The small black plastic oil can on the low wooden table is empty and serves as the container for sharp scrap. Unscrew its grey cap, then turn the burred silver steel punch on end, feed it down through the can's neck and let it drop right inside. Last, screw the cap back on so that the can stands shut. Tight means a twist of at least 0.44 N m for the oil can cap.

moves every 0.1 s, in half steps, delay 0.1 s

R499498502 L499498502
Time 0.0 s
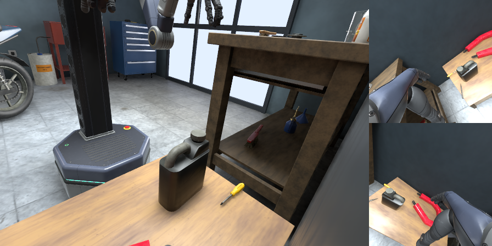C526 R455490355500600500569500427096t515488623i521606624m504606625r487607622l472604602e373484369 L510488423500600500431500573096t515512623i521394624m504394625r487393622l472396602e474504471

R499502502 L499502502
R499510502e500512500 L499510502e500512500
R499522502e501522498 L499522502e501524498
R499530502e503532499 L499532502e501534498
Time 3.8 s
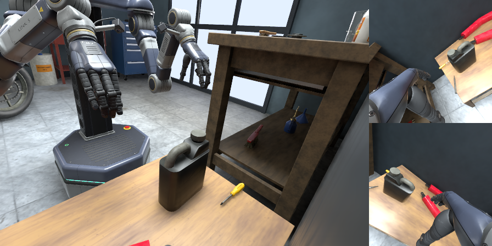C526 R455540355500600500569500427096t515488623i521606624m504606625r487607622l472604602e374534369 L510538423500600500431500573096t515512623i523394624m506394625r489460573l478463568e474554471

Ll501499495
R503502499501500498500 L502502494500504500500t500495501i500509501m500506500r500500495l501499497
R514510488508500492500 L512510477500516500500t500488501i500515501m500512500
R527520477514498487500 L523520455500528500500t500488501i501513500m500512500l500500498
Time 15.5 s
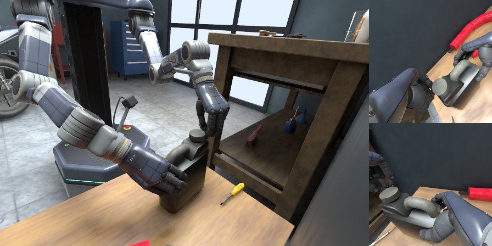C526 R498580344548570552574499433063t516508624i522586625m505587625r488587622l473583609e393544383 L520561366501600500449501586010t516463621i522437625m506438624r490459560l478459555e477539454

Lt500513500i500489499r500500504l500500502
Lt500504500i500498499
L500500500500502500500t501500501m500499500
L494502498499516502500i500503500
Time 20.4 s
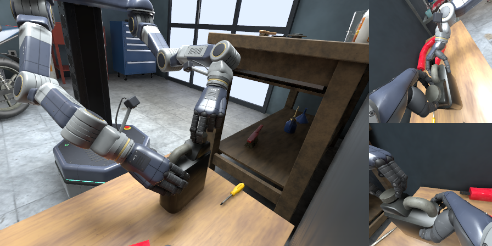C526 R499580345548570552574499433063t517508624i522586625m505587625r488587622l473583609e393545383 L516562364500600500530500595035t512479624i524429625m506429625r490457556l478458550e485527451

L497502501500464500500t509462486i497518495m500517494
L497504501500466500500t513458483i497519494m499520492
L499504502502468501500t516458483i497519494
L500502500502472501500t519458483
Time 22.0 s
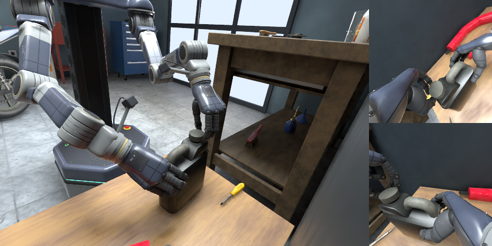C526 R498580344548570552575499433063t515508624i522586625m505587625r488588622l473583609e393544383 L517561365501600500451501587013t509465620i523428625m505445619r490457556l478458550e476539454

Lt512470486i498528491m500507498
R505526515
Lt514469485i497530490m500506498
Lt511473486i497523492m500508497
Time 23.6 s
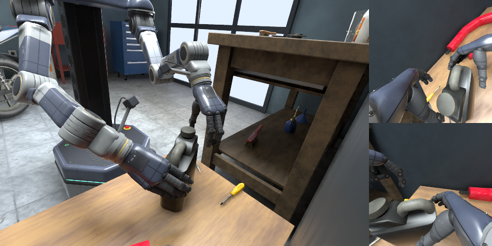C526 R498580344547571553575500433096t515486622i521606624m504608625r488607622l472603603e393544383 L518562365500600500451500587078t516503624i524410626m506410626r490459566l479461559e477539454

R479466478m500499500 L503452508t499492501
R464446463 L513440525t499496500
R458436456i500501500 L521442537t500501500
R462442460 L519456536
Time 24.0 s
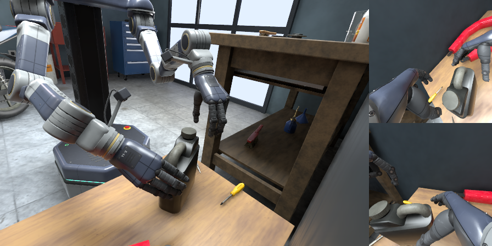C526 R492571338547571553575500433096t515488623i521605625m504606625r488607622l472604602e389542379 L520551368500600499451501587070t515494625i524410626m506410626r490459566l479461559e479537454

R475460472 L515474526
R488480488 L507488514
L502496505502500501500
hold
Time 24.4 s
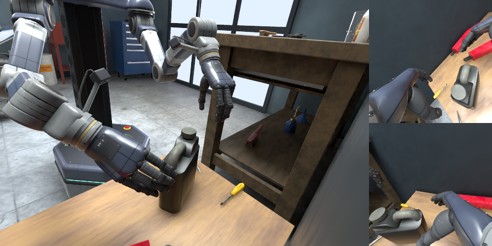C526 R488564333547571553575500433096t515488623i521606624m504606625r488607622l472604602e388540376 L522546373500600500451500587072t515496625i524410626m506410626r490459566l479461559e481536454

hold
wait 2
R499500502
L499500502
hold
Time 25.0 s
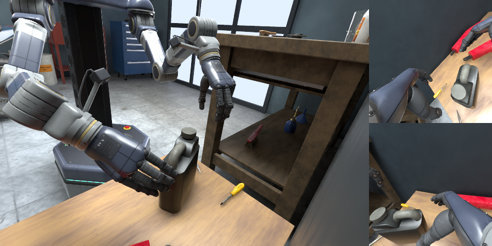C526 R488565333547571553575500433096t515488623i521606624m504606625r488607622l472604602e388540377 L522546372500600500451500587072t515496625i524410626m506410626r490459566l479461559e481536454

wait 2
Lt500502500i500498500
Lt500506500i499493500m500496500r500502508l500500502
Lt500511500i498489500m499490500r499494534l501503519
Lt500513499i497489499m498487500r496462553l498484543
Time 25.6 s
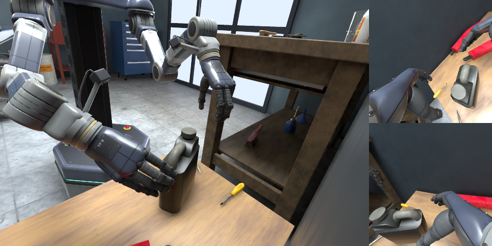C526 R488565333547571553575500433096t515488623i521606624m504606625r488607622l472604602e388540377 L522546372500600500451500587085t515503625i523402626m506405626r490462580l479463565e481536454

Lt500509498i498492498m498489499r498437542l493448543
Lr499450519l490437521
Lm500497500r501469501l495458500
Lr500487498l500481493
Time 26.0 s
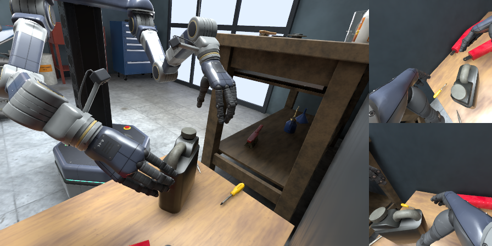C526 R488565333547571553575500433096t515488623i521606624m504606625r488607622l472604602e388540377 L522546372500600500451500587096t515511623i521396625m504394625r487403623l471407608e481536454

hold
hold
Ri501500500r500494501l500499501 Ll500498499
Rm501500500r500469498l501485506
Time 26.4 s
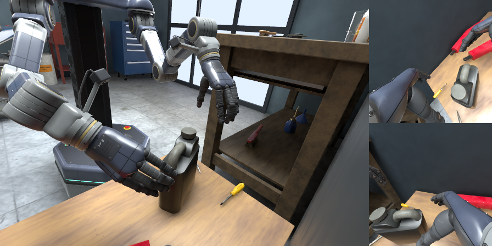C526 R488565333547571553575500433096t515488623i521606624m504606625r488606622l471604602e388540377 L522546372500600500451500587096t515512623i521396625m504393625r487393621l472396602e481536454

Ri502500500m502500500r501439474l505452501
Ri502500500r502444449l508438475
Rr500470453l506456452
Rr501495475l502485463
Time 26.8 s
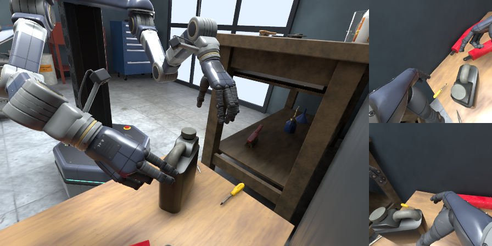C526 R488565333547571553575500433096t515488623i524606624m506606625r489541583l478544590e388540377 L522546372500600500451500587096t515512623i521396625m504393625r487393621l472395602e481536454

Rr501500491l500501482
Rr500501496
Rr500501497l500501497
Rr500500498l500500498
R501496503499502502500t500505501i500491501m500495500 L498502504497498501500
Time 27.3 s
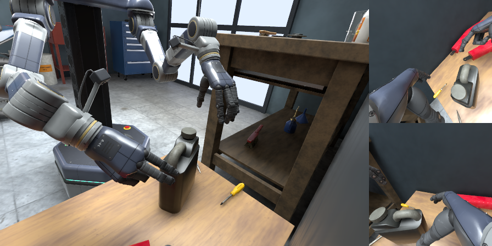C526 R488565333547571553575500433096t515488623i524606624m506606625r490540567l478540561e388540377 L522546372500600500451500587096t515512623i521396625m504393625r487393621l472395602e481536454

R506482511496510509500t500512501i500484501m500488500 L497510512490492509500
R512468523492518518500t500512501i500486501m500488500 L498520521480486516500
R519456532490526524500t500512500i500495500m500488500 L498532532473480523500
R524450536488532528500t500505500i500497500m500495500e511476485 L497540538469476528500
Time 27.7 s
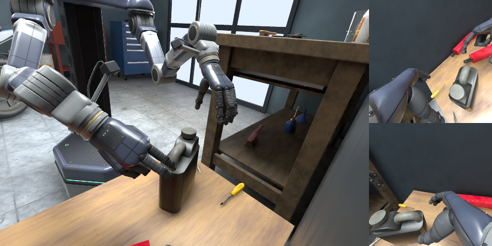C526 R490560336545577545567504426077t515500624i524590626m506594625r490540566l478539560e387540376 L522550375492599489444504583096t515512623i521396625m504393625r487393621l472395602e478544460

R528446538487534531500t500501500i500500499m500499500 L496542540468474530500
R528446538486534533500t501509500i500495500m500496500r500500499l501500499 L496542540468474530500
R528446538486536533500t500501500i500499500m500499500r500501500l501500500 L495544537466476529500
R528444538487536531500t500507500i500496500m500496499r500501499l500500499 L495544537466476529500
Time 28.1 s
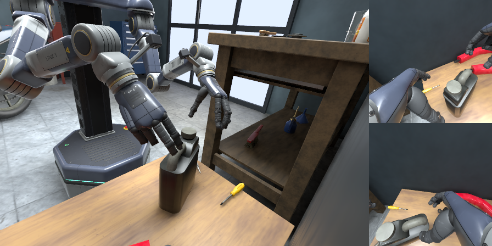C526 R495551342536589528548509413069t515505624i524588625m506590625r490540566l478539560e393532373 L520558381477591465429509570096t515512623i521396625m504393625r487393621l472395602e471554469

R529446538487536531500t500497500i500502500m501500500r500500501l500499500 L492544534465474531500
R529448538486536533500i500502500m500501500 L489546526465474531500
R528454538486534533500m500501500 L485548509468474530500
R525464532486530529500 L483544493469476528500
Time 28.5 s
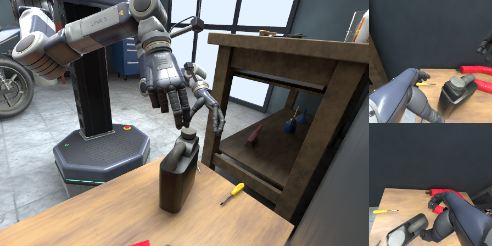C526 R501538350515598508516506401067t515506624i524588625m506588625r490540566l479539560e418512378 L518569387467568434414506550096t515512623i521396625m504393625r487393621l472395602e457565485

R519490523489526521500l500501500 L486534487475480522500
R511510515493518517500 L490520487483486515500
R503510508496508509500 L493508491491494507500
hold
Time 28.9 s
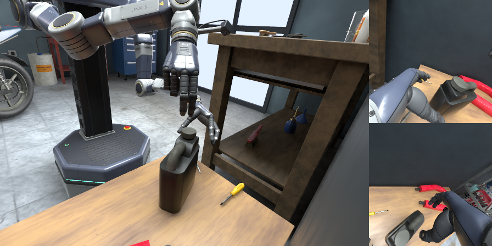C526 R504537355500600500498500400068t515505624i524588625m506588625r490540566l478539560e428505387 L516575384467550420407500538096t515512623i521395625m504393625r487393621l472395602e453566489

R497500501500500500500 L498498499500500500500
hold
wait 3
R498498499 L498496499
R496498498 L496496498
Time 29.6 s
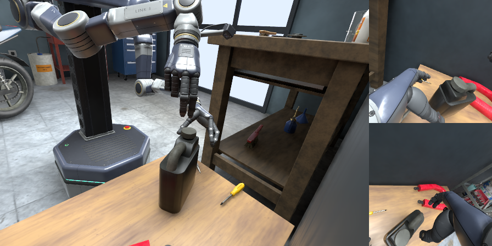C526 R504537355500600500498500400068t515505624i524588625m506588625r490540566l478539560e428505387 L516574384468550420407500537096t515512623i521395625m504393625r487393621l472395602e453566489

hold
hold
hold
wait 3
L489510480
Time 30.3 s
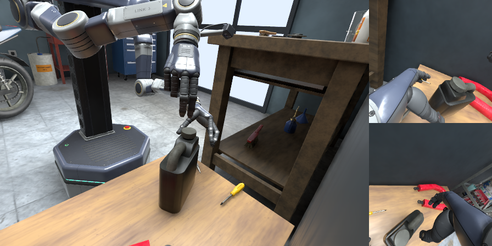C526 R504537354500600500498500400068t515505624i524588625m506588625r490540566l478539560e428505387 L515574384467550420407500538096t515512623i521395625m504393625r487393621l472395602e453566489

L480522461500498500500
L478528454
L479528457
L482520464
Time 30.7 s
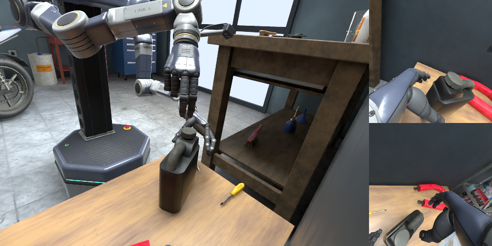C526 R504537354500600500498500400068t515505624i524588625m506588625r490540566l478539560e428505387 L511580374468550419407500537096t515512623i521395625m504393625r487393621l472395602e453565485

L487512475
L493508486
L495504491
hold
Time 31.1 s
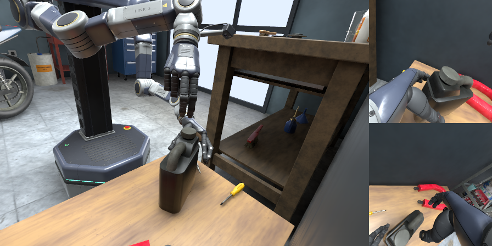C526 R504537354500600500498500400068t515505624i524588625m506588625r490540566l478539560e428505387 L509582370468550419407500537096t515512623i521395625m504393625r487393621l472395602e453565483

hold
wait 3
L501498503
hold
L499500502
